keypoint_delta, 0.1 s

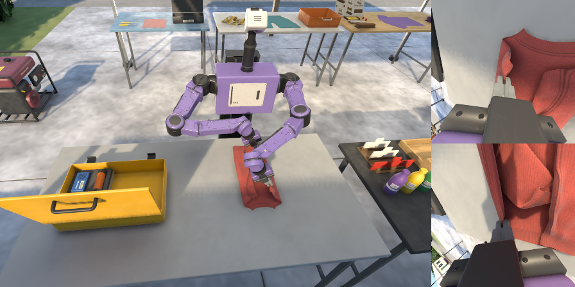R 268 950 939, 52 85 6, -85 52 -9, 4. L 288 940 693, 51 86 5, -85 51 -9, 4. Base. Camera 999, 2 70 71, 100 -3 0

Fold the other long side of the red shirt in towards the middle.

R493517500515488501525487502 L489521499520489501524479502 B500500500
